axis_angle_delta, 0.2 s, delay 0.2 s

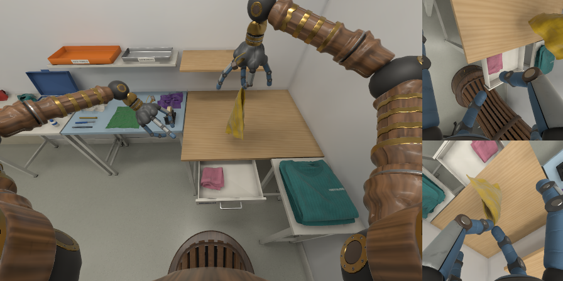R 740 -148 1258, 10 0 -100, 99 10 10, 0, tips 0 -11 174, 115 0 177, 1 9 173, -116 0 177. L 671 235 1030, -8 -58 -81, 66 -64 39, 44, tips 0 32 179, 146 0 158, 0 -32 179, -146 0 157. Base. Head 0 52. Camera 113 1 1659, 61 0 -79, 0 -100 0

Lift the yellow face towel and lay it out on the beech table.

right position: 0.0 0.2 0.2; rotation: 0.07 0.06 -1.00 11.7; thumb: 0.0 1.8 -1.3; index: 0.1 0.0 0.0; middle: -0.1 -2.6 -2.1; ring: 0.0 0.0 0.0
left position: 0.2 -0.8 0.6; rotation: -0.57 0.54 0.62 8.5; gripper: 4.4; thumb: 0.0 0.0 0.0; index: 0.1 0.0 0.0; middle: 0.0 0.0 0.0; ring: 0.1 0.0 0.0
head: 0.1 0.0
